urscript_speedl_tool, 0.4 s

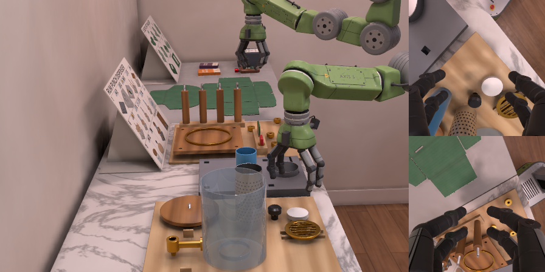R 156 490 2046, -4 100 -7, 87 0 -50, 30, tips 18 -23 147, 18 23 146, -18 23 146, -18 -23 146. L 203 601 1292, 0 100 1, 70 1 -71, 95, tips 19 55 147, 18 -56 147, -18 -54 147, -18 55 147. Base. Camera 697, -1 35 94, 100 4 0

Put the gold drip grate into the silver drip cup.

speedl(in_tool([-0.001, 0.000, 0.000, 0.00, 0.00, 0.00]), a=5) # right
rq_move(193) # right
set_thumb([0.000, 0.000, 0.000]) # right
set_index([0.000, 0.000, 0.000]) # right
set_middle([0.000, 0.000, 0.000]) # right
set_ring([0.000, 0.000, 0.000]) # right
speedl(in_tool([-0.166, 0.146, 0.004, 0.00, 0.01, -1.72]), a=5) # left
rq_move(63) # left
set_thumb([0.000, 0.000, 0.000]) # left
set_index([0.000, 0.000, 0.000]) # left
set_middle([0.000, 0.000, 0.000]) # left
set_ring([0.000, 0.000, 0.000]) # left
set_base([0.000, 0.000, 0.000])
